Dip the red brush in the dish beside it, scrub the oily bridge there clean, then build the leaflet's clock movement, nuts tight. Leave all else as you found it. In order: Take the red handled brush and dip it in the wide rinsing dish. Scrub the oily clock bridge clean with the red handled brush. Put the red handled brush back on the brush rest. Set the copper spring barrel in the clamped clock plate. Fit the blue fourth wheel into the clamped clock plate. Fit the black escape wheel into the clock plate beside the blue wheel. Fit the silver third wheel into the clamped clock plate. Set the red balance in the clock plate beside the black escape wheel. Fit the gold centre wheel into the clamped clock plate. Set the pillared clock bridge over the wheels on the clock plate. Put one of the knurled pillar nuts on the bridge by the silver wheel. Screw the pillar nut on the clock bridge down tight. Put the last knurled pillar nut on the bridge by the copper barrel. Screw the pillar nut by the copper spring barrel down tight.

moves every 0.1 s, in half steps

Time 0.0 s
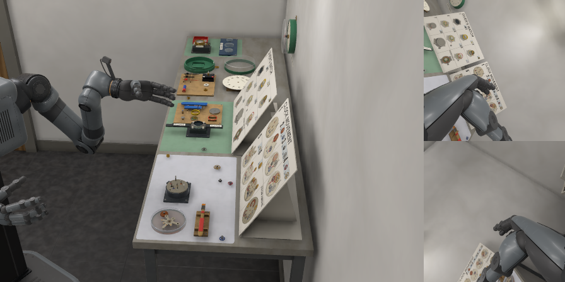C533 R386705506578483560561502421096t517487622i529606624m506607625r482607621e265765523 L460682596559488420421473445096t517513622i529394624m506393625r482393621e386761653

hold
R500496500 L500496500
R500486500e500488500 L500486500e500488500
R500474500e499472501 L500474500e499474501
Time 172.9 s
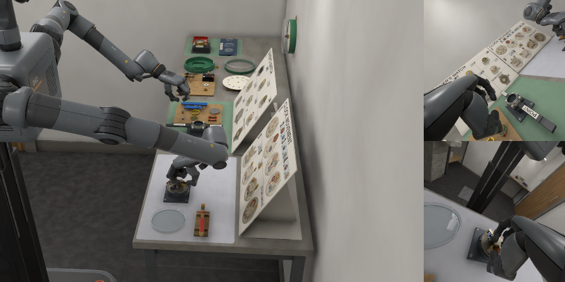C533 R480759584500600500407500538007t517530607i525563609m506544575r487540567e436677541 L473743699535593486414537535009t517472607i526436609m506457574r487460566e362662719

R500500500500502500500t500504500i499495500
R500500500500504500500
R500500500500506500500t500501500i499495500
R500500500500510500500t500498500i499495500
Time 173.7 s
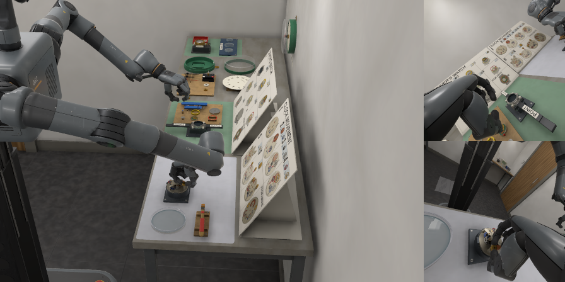C533 R481759584500600500428501570002t517532607i525556609m506544574r487540566e437673532 L473743699535593485414538535009t517472607i526436609m506457574r487460566e362662719

R504498496500602500500t501509496i499493495
R503498495500606500500m500500497r500500497
R503500495501606499500t502508497i499491495m500500497r500500497
R502500496501606499500m500500497r500500497
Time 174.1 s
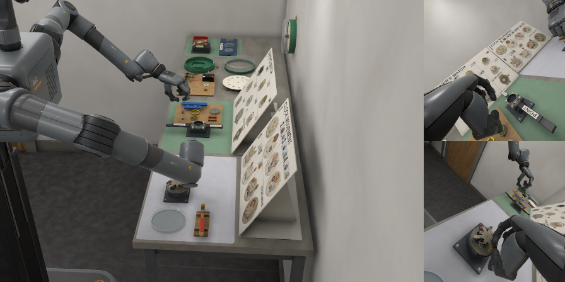C533 R482759583500600499499501600001t516533606i525556609m506544570r487540562e433665510 L473743699535593485414538535009t517472607i526436609m506457574r487460566e362662719

R500500494500606500500m500500497r500500497
R499500496500606500500m500500497r500500497
R497500497501606501500
R497500497501606501500m500500497r500501498e519426563
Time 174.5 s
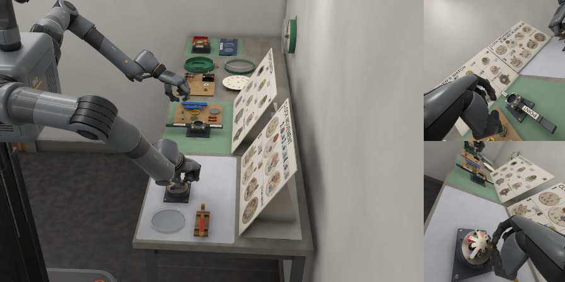C533 R482759583499600501571500571001t516533607i525556609m506544567r487540559e433651509 L473743698535593486414537535009t517472607i526436609m506457574r487460566e362662719

R497498497500606500500e515456556
R496500496499606499500e511502533
R493500495497606500500t503509497m500501498r500501499e509538516
R493502495496606501500e513542529
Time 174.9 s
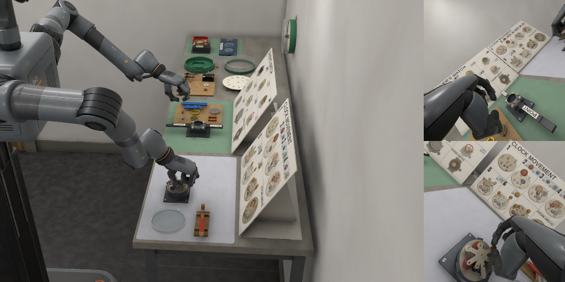C533 R481759582500600501600500499001t516533607i525556609m506545564r487542557e435649516 L473743699535593486414537535009t517472607i526436609m506457574r487460566e362662719

R493502498497606503500e516536553
R492502500499606501500
R493502501499606501500e511544563
R494502503499606501500
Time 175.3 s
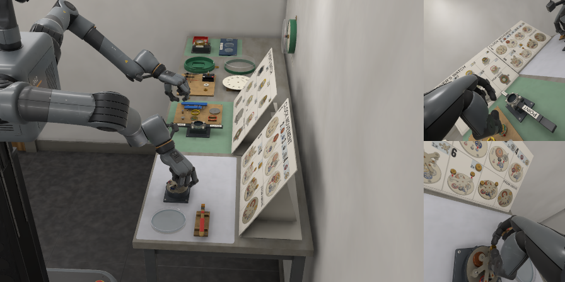C533 R480759581500600501569500428001t516533607i525556610m506545563r487542557e438658527 L473743699535593486414537535009t517472607i526436609m506457574r487460566e362662719

R493502504499606501500e502550562
R493502504499598501500e498542558
R494502505499562501500e498528540
hold
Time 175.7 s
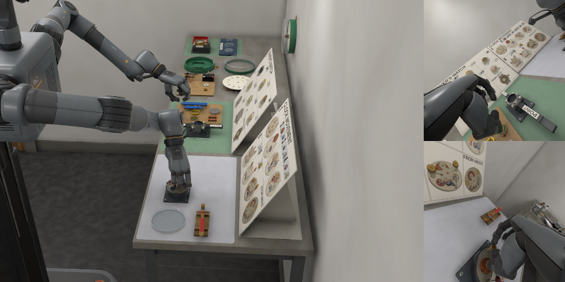C533 R480759582500600500519499402001t516534607i525556610m506545563r487542557e438666538 L473744699534593486414537535009t517472607i526436609m506457574r487460566e362662719

hold
hold
R496502501501496501500t502505497i500492495r500501499
R496502501500490500500t501502499i500497498r500501500
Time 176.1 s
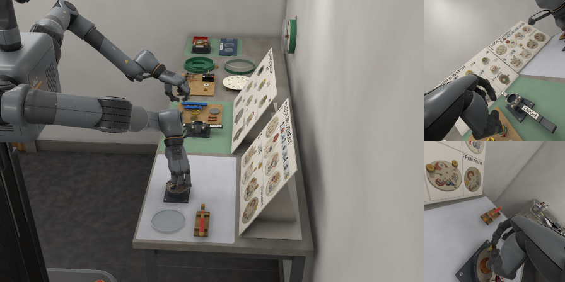C533 R480759581500600500520500402001t517533607i525556609m506545563r486543557e438666538 L473743699534593486414537535009t517472607i526436609m506457574r487460566e362662719

R496502501500480500500t500499500i500501500r500499500
R497502500500466500500i500502500r500499501
R500502500500442500500t499498500i500502500
R501502499500420500500t499497500i500502500e501466459
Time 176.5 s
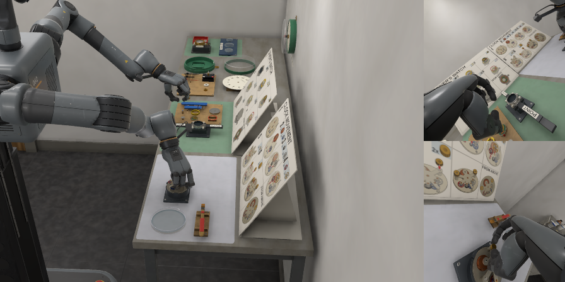C533 R480759582500600499552499414004t517532607i525559610m506545563r487542557e438663534 L473743699535593485414538535009t517472607i526436609m506457574r487460566e362662719

R503500497501408501500t499495500i500503500
R503500497503406500500t500498500i500503500e494456449
R504500499501406499500i500504499m500499502r500500502
R503500500500408500500i500502499m500499506r500499505e489466446
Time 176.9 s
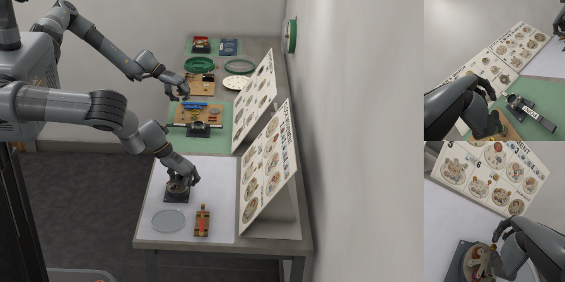C533 R480759581500600499595500468008t516529607i525563609m506544564r487542558e438654523 L473743699535593486414538535009t517472607i526436609m506457574r487460566e362661719

R503500500500408500500m500498507r500499505e486472445
R504500499503406500500m500499507r500499505
R506500500503406500500m500500506r500499504e479498435
R506500500501408499500r500500504
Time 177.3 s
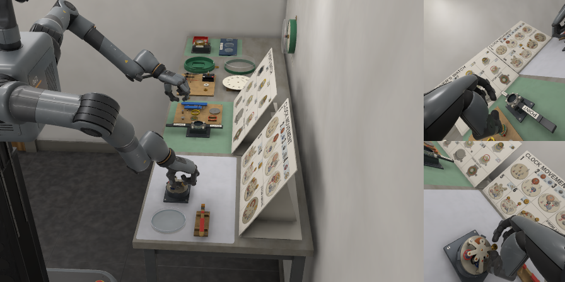C533 R481759582500600499593500537007t517529607i525563609m506543573r487540565e434651512 L473743699535593485414538535009t517472607i526436609m506457574r487460566e362662719

R506498500501408499500
R504500502501406501500r500500501
R505500503501406501500m500500501
R504500502501408501500
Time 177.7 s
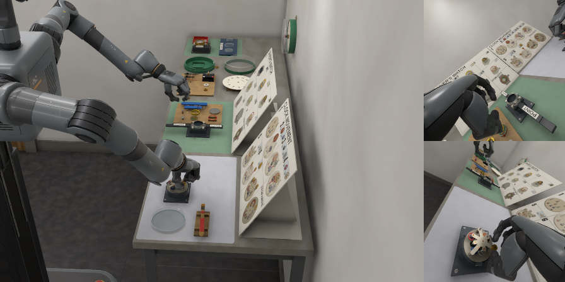C533 R481759582500600499547501588007t517529607i525563609m506544575r487540566e432652507 L473743699535593486414538535009t517472607i526436609m506457574r487460566e362662719

R503500503501408501500e510532518
R503498503503414500500
R503500500501446501500
hold
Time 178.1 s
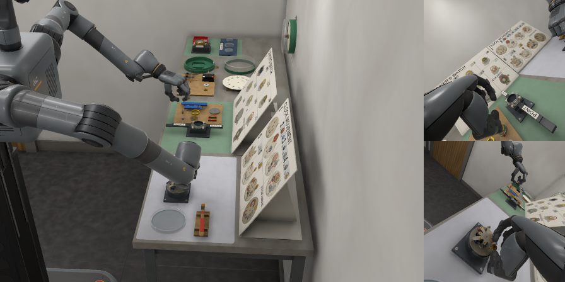C533 R482759583500600500498500600007t517529607i525563609m506544575r487540566e434658511 L473743699534593486414537535009t517472607i526436609m506457574r487460566e362662719

R500500500500498500500
hold
Rt501502500i500497500
R503500500500502500500t501504500i500495500
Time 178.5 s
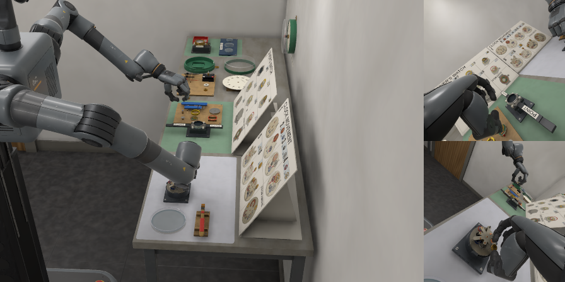C533 R481759583500600500499500600006t517530607i525562609m506544575r487540566e434658511 L473743699535593486414537535009t517472607i526436609m506457574r487460566e362662719

R503500500500504500500t501504501
R500500500500508500500i499495500
R500500500500510500500t500497500i500495500
R500500500500518500500t500498500i500499500
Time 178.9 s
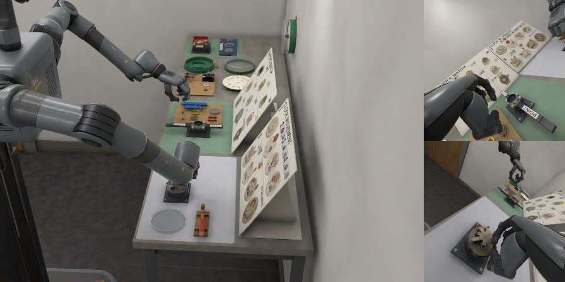C533 R482759583500600500505500600002t517531608i525557609m506544575r487540566e434658511 L473743699535593486414538535009t517472607i526436609m506457574r487460566e362662719

R500500497500528500500t501504497i500496497m500500498r500500499
R502500496500554500500t501510496i499493495m500500497r500500497
R500500497500580500500t501505498i500496497
R500498494500592500500t501505498i500495497m500500497r500500497
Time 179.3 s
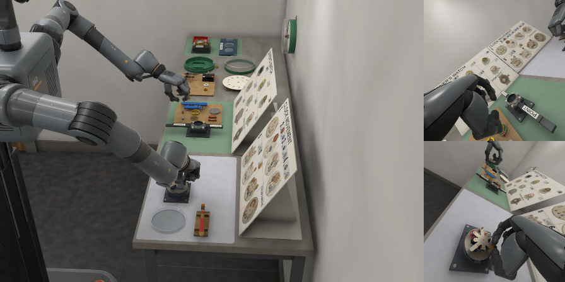C533 R481759582500600500550500587000t517533606i525557608m506544572r487540564e433654507 L473743699535593486414538535009t517472607i526436609m506457574r487460566e362662719

R500500494500592500500t502506498i500493496m500500497r500500497
R502500496499592499500t502507498i499491495m500500497r500500497
R499500496499592499500t502508497i499490494m500500497r500500497
R499500496499592499500t502510496i499489493m500500497r500500497
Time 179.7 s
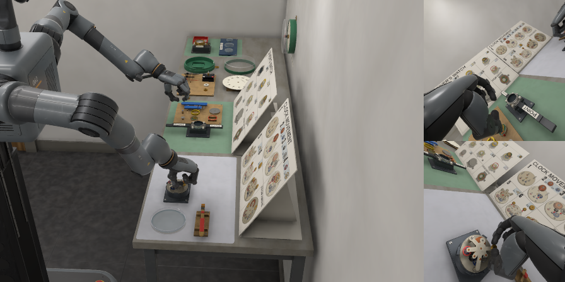C533 R481759582500600500594500534000t517534606i525557609m506544568r487540560e434650510 L473743699535593486414537535009t517472607i526436609m506457574r487460566e362662719

R497502497500594500500i499488492m500500497e516508542
R497502497499592501500t502512495i499486491m500500497r500501498
R497502497499592501500m500500497
R495502497499594501500m500501498r500501499e516532553
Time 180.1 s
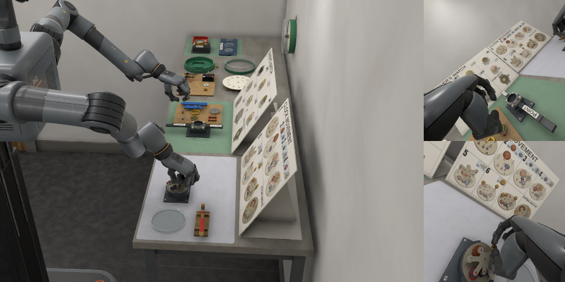C533 R481759582500600501594500465000t516534607i525557609m506544565r487541558e437654520 L473743699535593486414538535009t517472607i526436609m506457574r487460566e362662719

R495502497499592499500
R493502498499592499500m500501499r500501499e507536556
R493502498499594501500
R493502501500592503500
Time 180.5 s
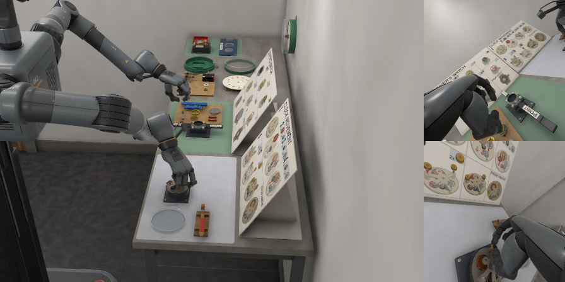C533 R480759582500600500549500413000t515535607i525557609m506545563r487542557e438662532 L474743699534593485414537535009t517472607i526436609m506457574r487460566e362662719

R492502500501586501500
R492502500500554500500e497524527
R490502498500520500500
hold
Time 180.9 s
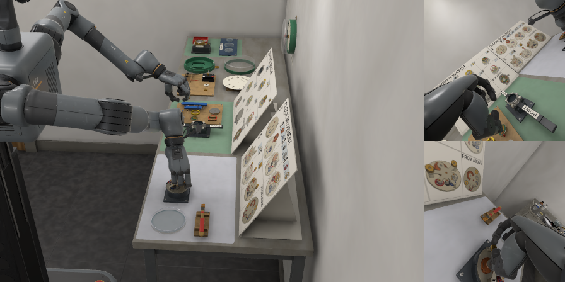C533 R480759582500600500518500402000t516534607i525557609m506545563r487542557e438667537 L474743699534593486414537535009t517472607i526436609m506457574r487460566e362662719

R494502500
Rt503509496i499489493
R494502500500494500500t501503499i500496498
R494502500500488500500t500499500i500501500
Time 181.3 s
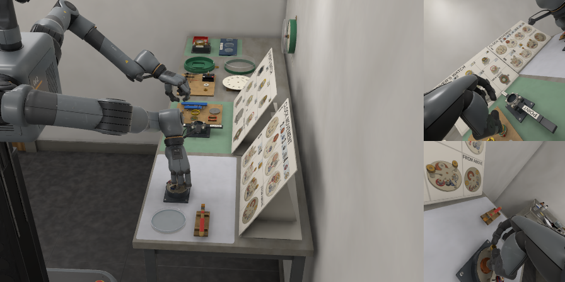C533 R480759582500600499520499402000t516534607i525557609m506545563r487542557e438667537 L474743699534593485414537535009t517472607i526436609m506457574r487460566e362662719

R496502498501480501500t500498500
R499502499503468500500t500497500i500502500
R503502500501442499500t500497500i500503500e503472473
R506500500500420500500t500497500i501504500
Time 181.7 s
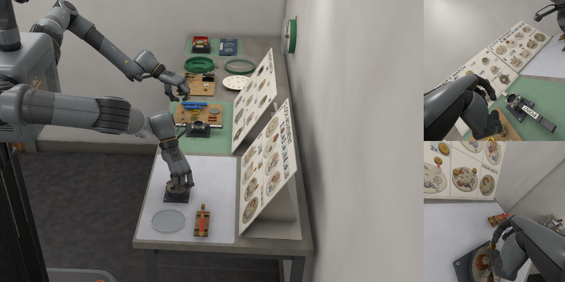C533 R479759581500600500552500414005t516532606i525560609m506545563r487542557e438664533 L473743699535593486414537535009t517472607i526436609m506457574r487460566e362662719

R506498500500410500500
R503498497501408499500i500503500m500500502r500499502e496460447
R503500497501408499500t501500501i500501500m500499506r500499505
R504500499501408499500t501500501m500498507r500498506e489464446
